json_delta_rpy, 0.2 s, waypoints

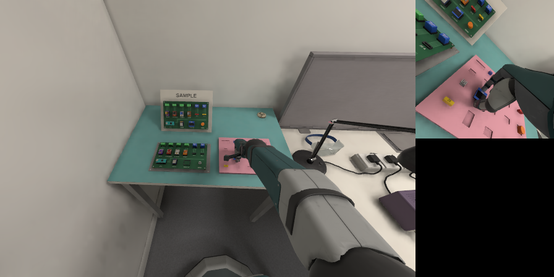R 130 617 27, -1 1 -100, 15 99 1, 15, tips 15 25 125, 15 67 126, 7 43 74. Base. Head 83 49. Camera -51 250 605, 7 65 -76, 99 -11 0

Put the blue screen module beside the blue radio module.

{"arm": {"position": {"x": -0.6, "y": 0.2, "z": 17.5}, "rotation": {"roll": 0.3, "pitch": 0.2, "yaw": -0.1}, "grip": 0.01, "thumb": {"thumb_x": 1.0, "thumb_y": 9.2, "thumb_z": -2.4}, "index": {"index_x": 1.3, "index_y": -8.2, "index_z": -2.6}, "middle": {"middle_x": 0.1, "middle_y": 0.1, "middle_z": -5.7}}, "base": {"forward": 0.5, "left": 0.0, "turn_left": 0.0}, "head": {"pan": 0.1, "tilt": 0.0}}
